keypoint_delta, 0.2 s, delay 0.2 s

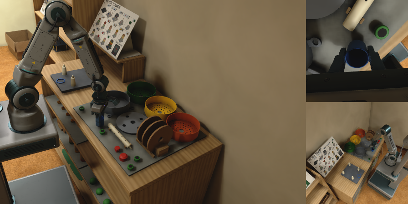R -176 895 1084, 0 100 0, -20 0 -98, 43. Camera 942, 6 57 82, 99 -11 0

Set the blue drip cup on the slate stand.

R458457565494500490509500511
